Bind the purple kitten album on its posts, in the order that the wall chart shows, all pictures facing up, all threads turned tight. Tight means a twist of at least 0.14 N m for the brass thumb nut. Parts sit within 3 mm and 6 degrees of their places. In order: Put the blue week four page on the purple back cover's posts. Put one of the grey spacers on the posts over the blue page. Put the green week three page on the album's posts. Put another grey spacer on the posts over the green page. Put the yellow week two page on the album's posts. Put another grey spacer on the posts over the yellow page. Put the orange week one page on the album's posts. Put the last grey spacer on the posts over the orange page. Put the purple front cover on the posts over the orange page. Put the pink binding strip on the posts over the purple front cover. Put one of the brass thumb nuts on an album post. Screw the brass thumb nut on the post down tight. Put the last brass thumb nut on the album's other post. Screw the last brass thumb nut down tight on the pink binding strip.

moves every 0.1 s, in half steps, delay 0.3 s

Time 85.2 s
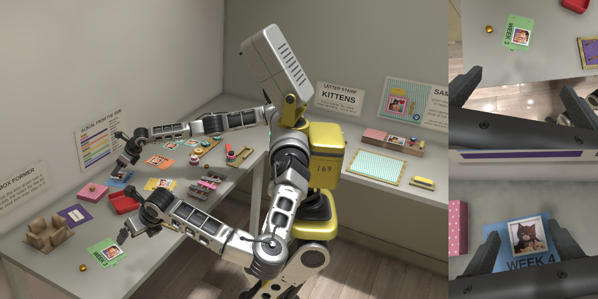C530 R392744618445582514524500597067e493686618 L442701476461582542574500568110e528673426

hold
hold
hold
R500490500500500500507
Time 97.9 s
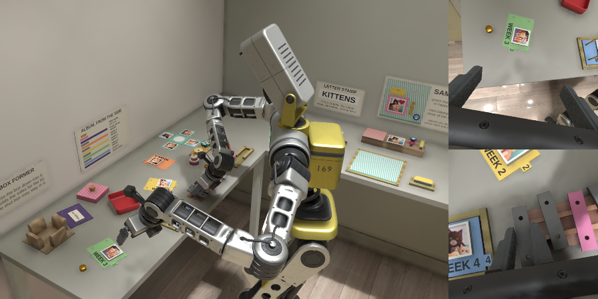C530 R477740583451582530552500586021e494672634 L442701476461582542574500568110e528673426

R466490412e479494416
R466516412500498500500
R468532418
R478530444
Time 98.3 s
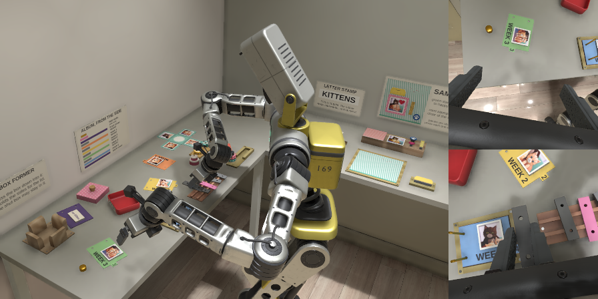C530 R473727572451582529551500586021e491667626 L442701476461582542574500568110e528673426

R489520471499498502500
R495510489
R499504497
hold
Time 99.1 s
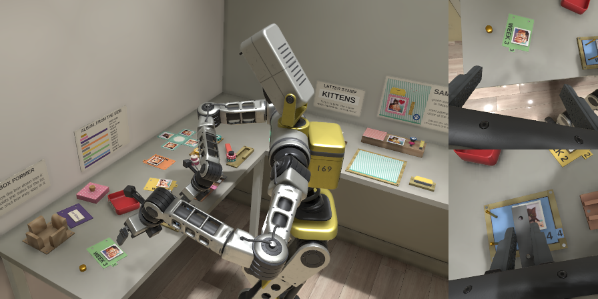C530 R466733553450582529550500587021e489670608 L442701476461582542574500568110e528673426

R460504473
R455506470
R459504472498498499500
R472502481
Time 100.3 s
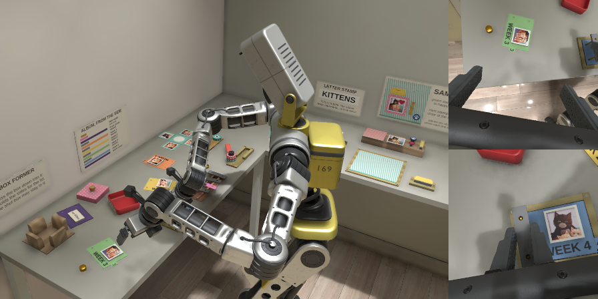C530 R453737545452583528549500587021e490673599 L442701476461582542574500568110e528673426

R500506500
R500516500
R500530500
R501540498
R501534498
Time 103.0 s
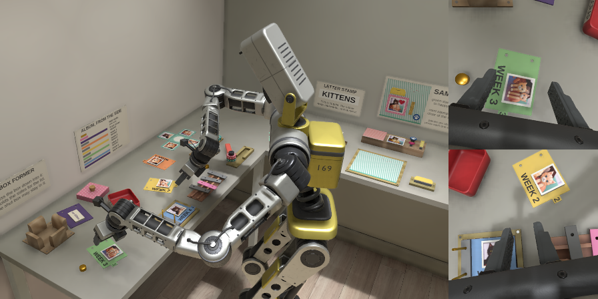C530 R463727585448583521538500592030e500663646 L409735507461582542573500568074e497696457

R525500599500490500500e601492590
R525500602502492501500 L500500500
R523498598502492501500
R523500588501492498500
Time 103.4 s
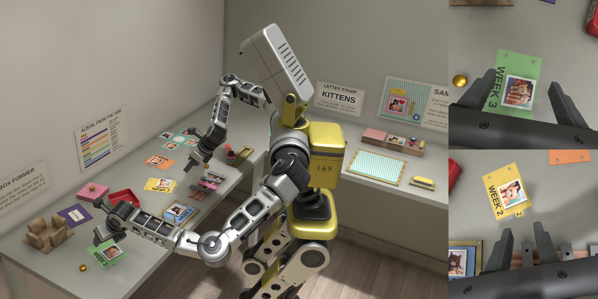C530 R468727604447583518533500594030e513660661 L409735506461582542573500568074e497697456

R515500563
R509500537500498500500
R504500515
hold
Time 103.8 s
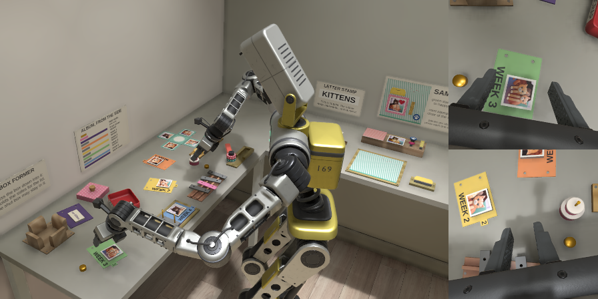C530 R474727627446583514526500597030e542661678 L409735507461582542573500568074e497697456

hold
hold
L499504502498500499493
L501512503
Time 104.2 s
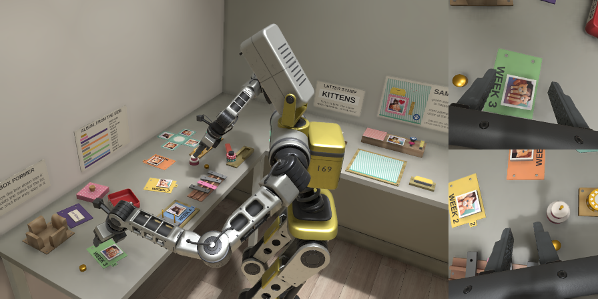C530 R475727630446583514525500597030e545662679 L409735506461582542573500568074e497697456

L501528503
L502542501
L502546501
L500544500
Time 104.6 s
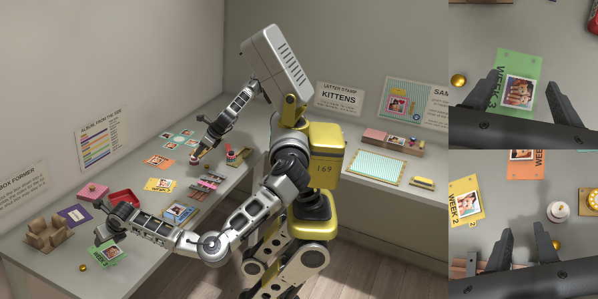C530 R475727630446583514525500597030e544662679 L409737507461582541573500569067e497697457

L500532500
L500518500
hold
L500502500
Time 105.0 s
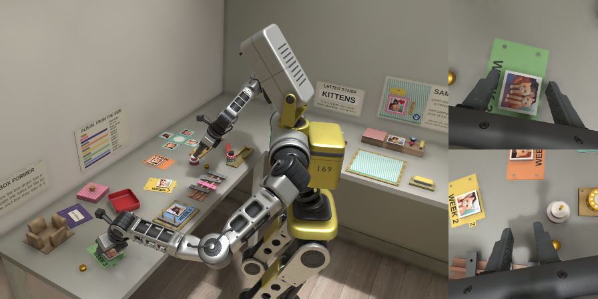C530 R475727630446583514525500597030e544662679 L409747507461582541573500568067e498700458

hold
hold
L500500500500500500485
hold
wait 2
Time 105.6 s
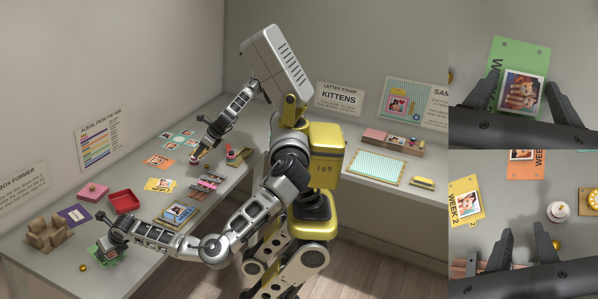C530 R475727630446583514525500597030e544662679 L409748507461582542573500568067e498701459

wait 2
L500490500
L500472500
L499438502
L501414503500498500500
L509418511500488500500
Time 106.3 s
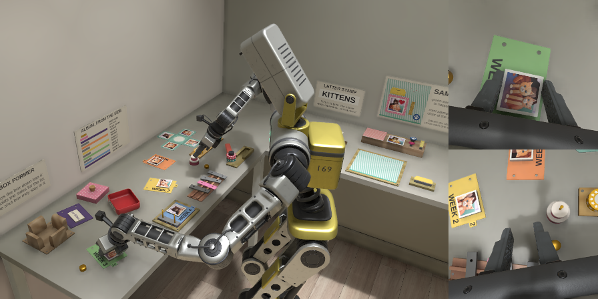C530 R475727630446583514525500597030e544662679 L409747507461582542573500568054e498701459

L520436521500478500500
L528464531500470500500
L533486537500464500500
L535500538501462498500
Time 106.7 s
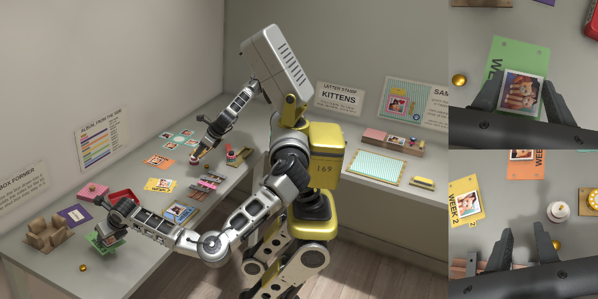C530 R475727630446583514525500597030e544661679 L410732508459582540570500571054e497696456

L535500538503462499500
L536502539500462500500
L537500537500462500500
L536500536500462500500
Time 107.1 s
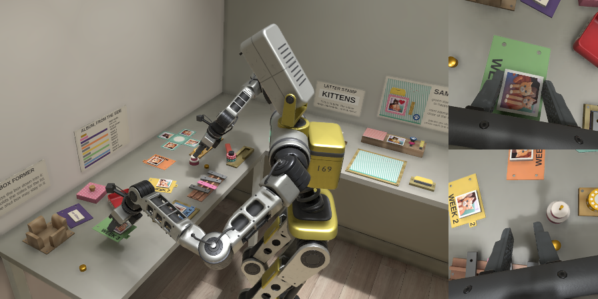C530 R475727630446583514525500597030e544662679 L417727515451582528550500587054e498697455

L536502536500462500500
L537500537501462498500
L537500537501462498500
L537500537500462500500e476498546
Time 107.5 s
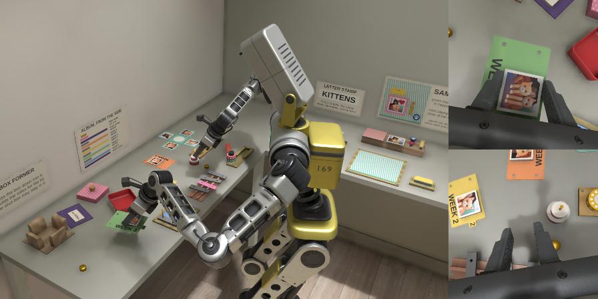C530 R475727630446583514525500597030e544662679 L425727523444582513523500597054e497701460

L539500539500462500500e468482544
L540500537500462500500e466478547
L540502537500462500500e470478552
L539500536501462498500e472476556
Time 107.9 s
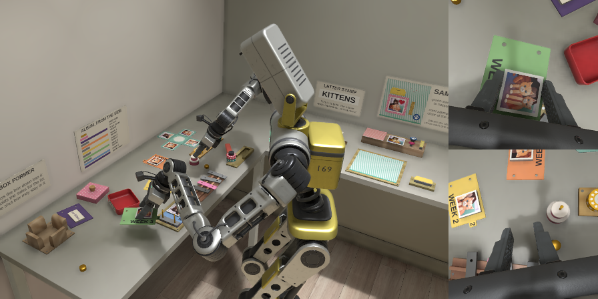C530 R475727630446583514525500597030e544661679 L433727532443582497495500600054e493704471

L540500537501462498500e474476560
L542500538500462500500e473468561
L541500540500462500500e465442559
L539500539501462498500e465426559
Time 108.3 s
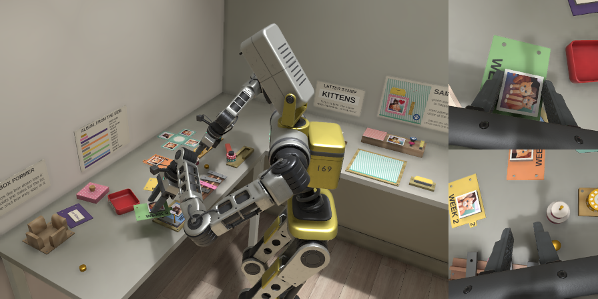C530 R475727630446583514525500597030e544661679 L442727540446582481466500594054e487699482

L540500537501460498500e473426561
L543500536500460500500e484436566
L543502536500462500500e494452566
L542514538501464498500e502470564
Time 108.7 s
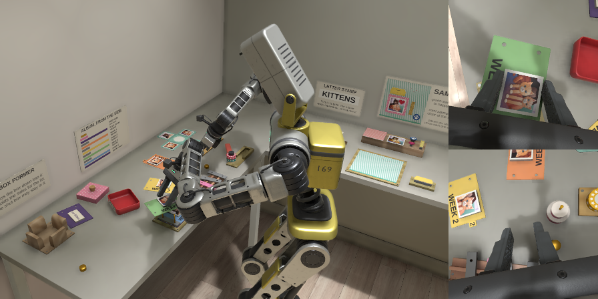C530 R475727630446583514525500597030e544662679 L452727549455582465438500579054e479684499

L539528536501466498500e508488559
L526526525500476500500e509498540
L516516516500486500500e506496523
hold
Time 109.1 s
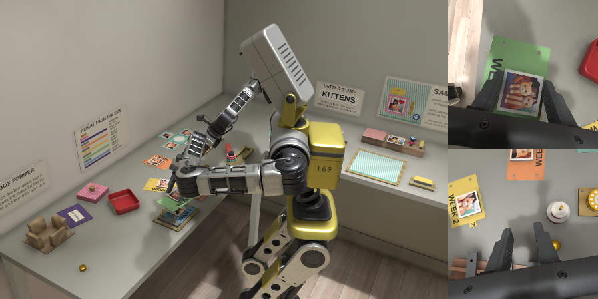C530 R475727630446583514525500597030e544661679 L460728556465582454420500561054e478677510

L502502501
L500500500
hold
hold
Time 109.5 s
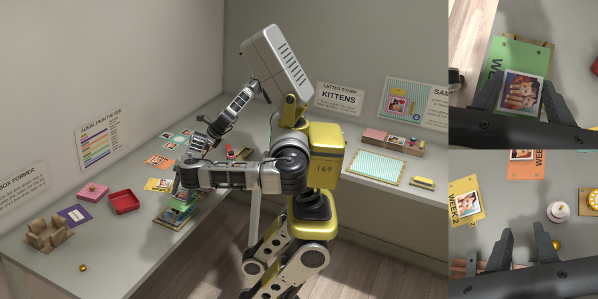C530 R475727630446583514525500597030e544662679 L464732560471582450413500550054e480676516

L493502496
L485504490503500499500e495486487
L475506483e492474487
L470506480e492472483
L478504485e495480489
L490502493e498486496
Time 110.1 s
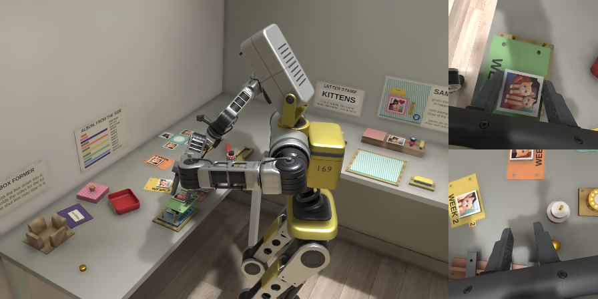C530 R475727630446583514525500597030e544661679 L463733559472582451413500550054e479675515

L497508498e499490504
L500512500e501490503
L500512500e501494503
L500510500e501494506
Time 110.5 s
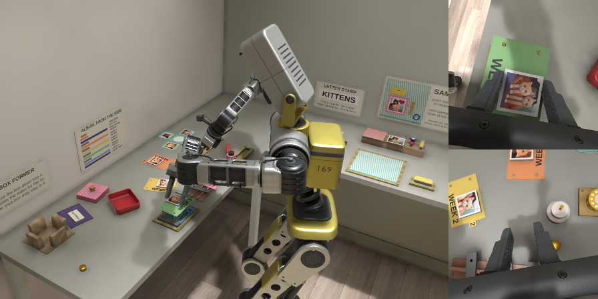C530 R475727630446583514525500597030e544662679 L458734556472582451413500550054e478670513

hold
hold
hold
hold
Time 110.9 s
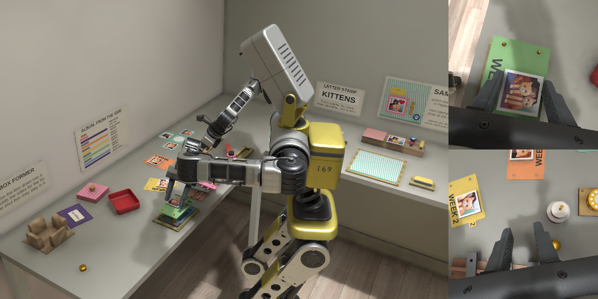C530 R475727630446583514525500597030e544661679 L458736556472582451413500550054e478669514

L500506500
L500512500
L500524500
L500534500
L500530500
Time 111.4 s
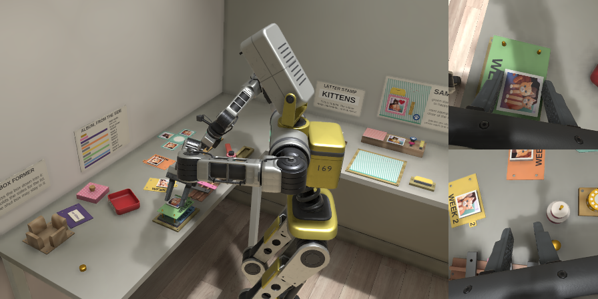C530 R475727630446583514525500597030e544661679 L458737556472582451413500550054e478669514

L500518500500500500512
hold
hold
hold
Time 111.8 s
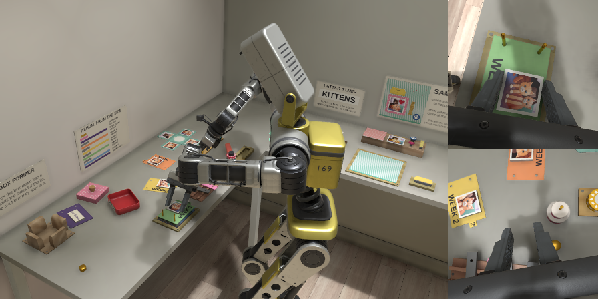C530 R475727630446583514525500597030e544661679 L458743556472582451413500550060e479673515

R500500493500502500500 L500490500
R503500478501504498500 L500474500
R508500450499508497500 L498448499
R510502425498512496500e406492461 L493428493
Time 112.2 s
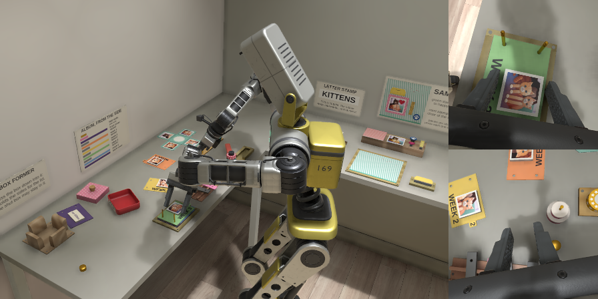C530 R475727630446583514526500597030e544661679 L458744556472582451413500550066e479673515

R513504410499514494500 L476436479500504500500
R513506405499514494514 L455456460500508500500
R512518407498514496500 L436478445500510500500
R513530417498514496500e411524418 L426492435500512500500
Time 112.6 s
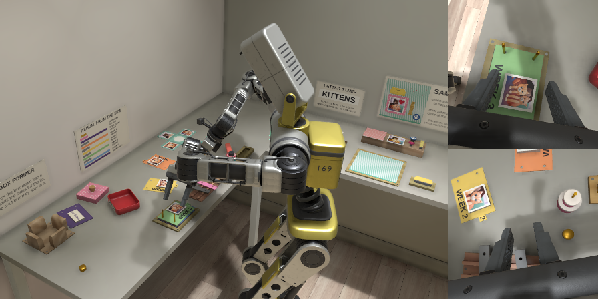C530 R477727617449584517532500595030e525660671 L457732555471583451414500551066e477665511

R509526441498510496500 L421498432500514500500
R505512467 L421500432500514500500
R503504488498502499500 L421500432500514500500
L421498432500514500500
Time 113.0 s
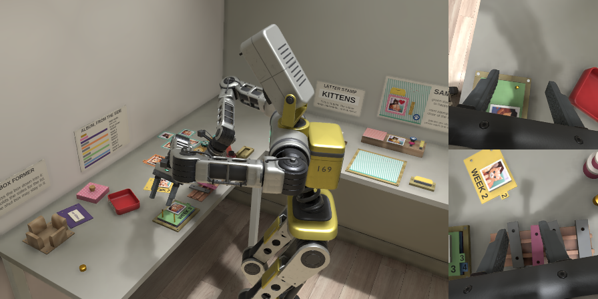C530 R479731600454586521541500591044e509664657 L445727544468583454417500556066e476662502

L421498432500514500500
L421498432500512500500
L424498434500512500500
L432498440499512502500
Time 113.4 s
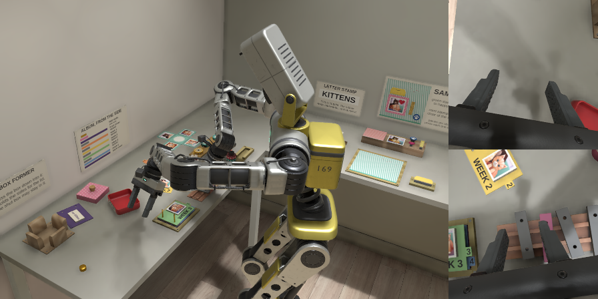C530 R480733595455587522543500590044e505665653 L427727529464583457424500565066e476661490

L451498458499510502500
L474500478
L488500492
L497500498
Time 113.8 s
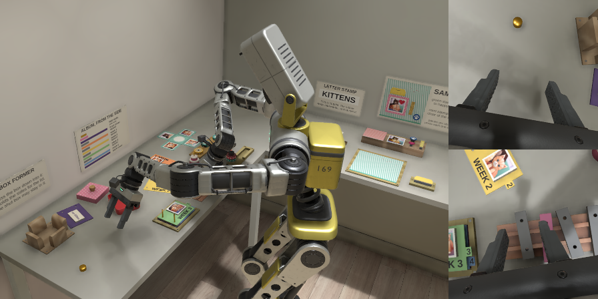C530 R480733595455587522543500590044e505665653 L411727515460583461430500572066e477661483

hold
hold
R495506497500500500488
R491514492500502500500
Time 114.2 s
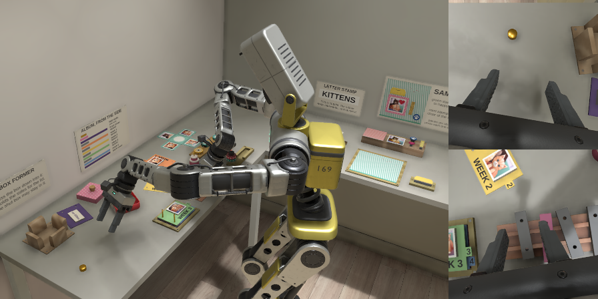C530 R480733595455587522543500590044e505665653 L407727512459583461432500573066e477662482

R494528494
R498540499
R500546500
R500544500
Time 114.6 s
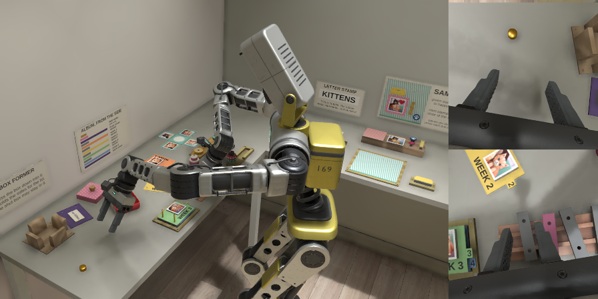C530 R479735594455587522544500590032e504666652 L407727512459583461432500573066e477662482

R500532500
R500518500e498504496
hold
hold
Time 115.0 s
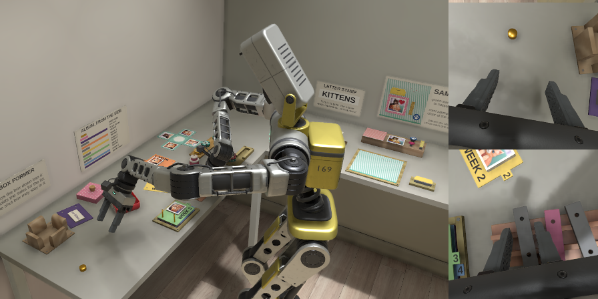C530 R479744594455587522544500590032e504672651 L407727512459583461432500573066e477662482

hold
R500500500500500500487
hold
hold
hold
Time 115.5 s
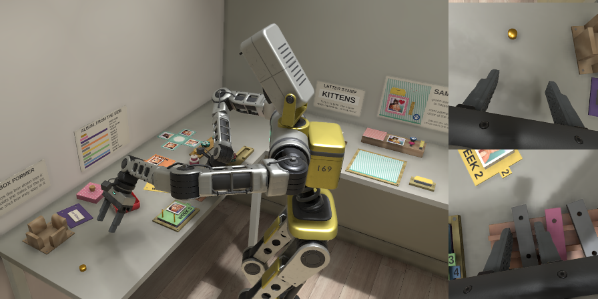C530 R479746594455587522544500590032e503673650 L407727512459583461432500573066e477661482

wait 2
R500492500
R500478500
R499450497
R497428491
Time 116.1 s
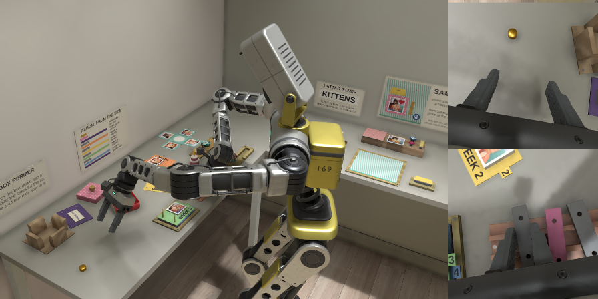C530 R479745594455587522544500590021e503673650 L407727512459583461432500573066e477661482

R490426472500502500500
R481440446e466468450
R474464424500504500500e454478425
R470486412500504500500 Le502490501
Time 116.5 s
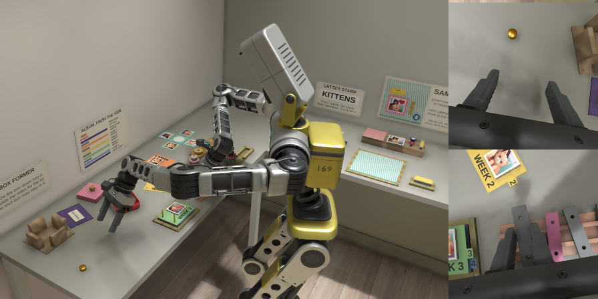C530 R478734593455587522544500590021e503668651 L407727512459582461432500573066e477661482

R468498408500504500500
R468504408500504500500
R470518412500504500500
R473532422500504500500
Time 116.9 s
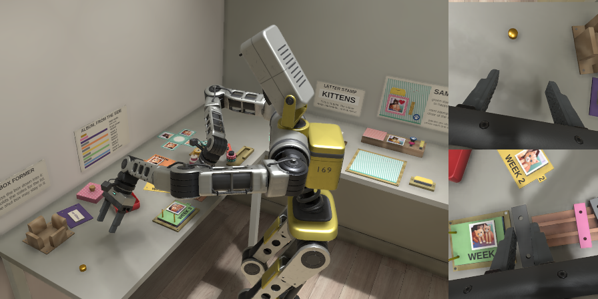C530 R471727573456587524547500588021e493664631 L407727512459582461432500573066e477660483

R481528446
R489516471
R496506488
hold
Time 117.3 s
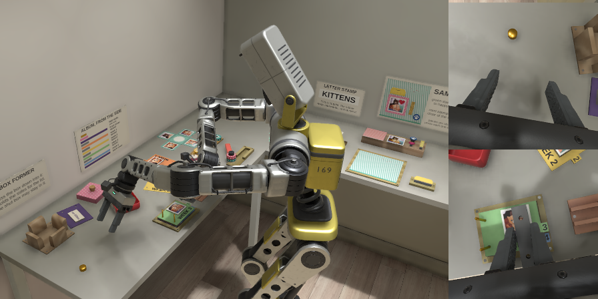C530 R466731558457587525550499587021e489668616 L407727512459583461432500573066e477660483

R500502500
hold
R499500502
hold
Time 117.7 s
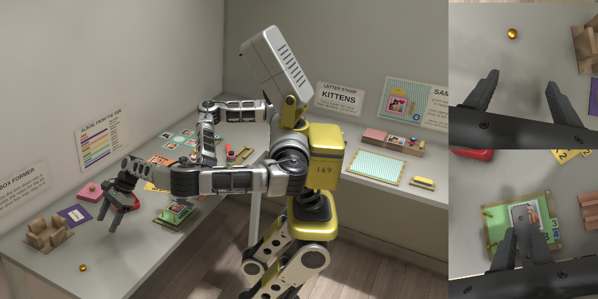C530 R465733555457587525549500587021e489670612 L407727512459583461432500573066e477660483

hold
hold
R499500502
hold
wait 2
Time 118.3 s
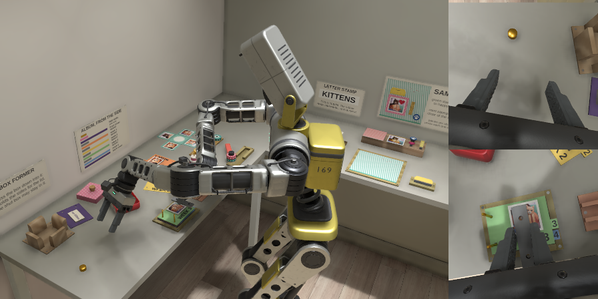C530 R465733556457587525549500587021e489670612 L407727512459583461432500573066e477660483

R493500493
R486502485
R474504475498502499500
R462504467
R458504462
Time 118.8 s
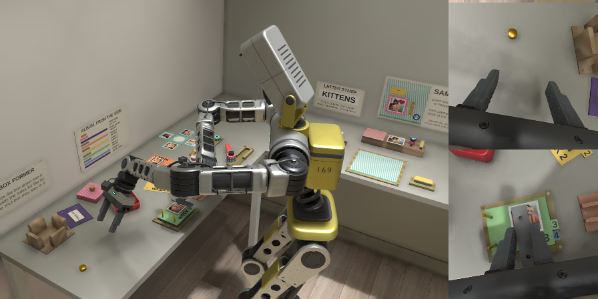C530 R464733555457587525549500587021e489670612 L407727512459583461432500573066e477660483

R461504464
R474504475
R486502488
R493506496
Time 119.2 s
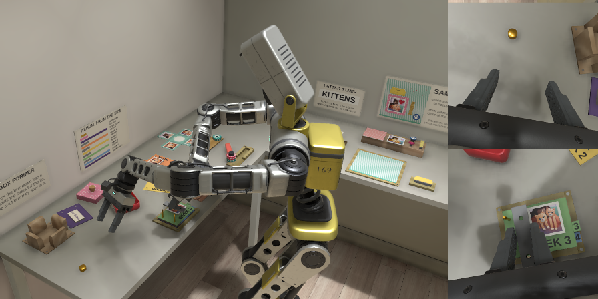C530 R457734549458587525550500586021e489671605 L407727512459583461432500573066e477660483

R498512499
R500514500
R500512500
hold
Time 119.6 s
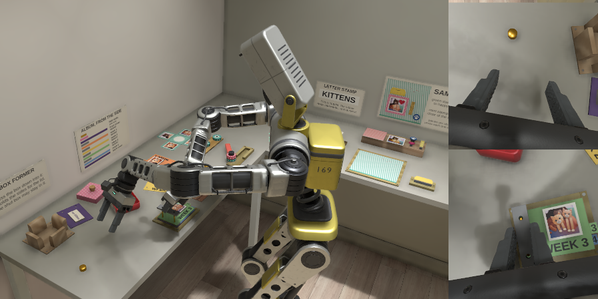C530 R453735545457587525550500586021e489671601 L407727512459583461432500573066e477660483

hold
hold
R500514500
R500526500
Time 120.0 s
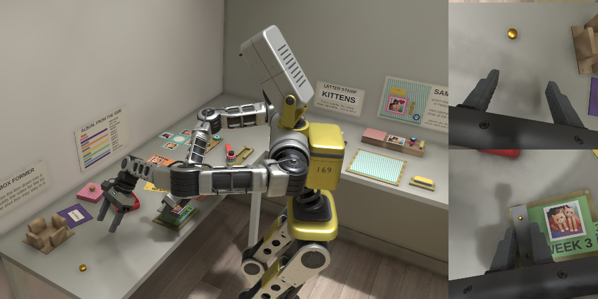C530 R453737545457587525550500587021e489673601 L407727512459583461432500573066e477660483

R500532500498500499500
R500530500498500499509
R499518502
hold
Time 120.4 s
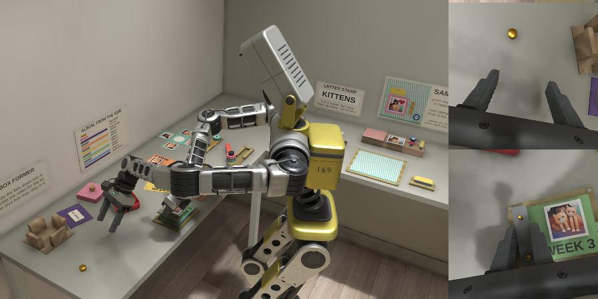C530 R453740545457587525550500587021e490674600 L407727512459583461432500573066e477660483

hold
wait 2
R500486500
R500468500
R499442504
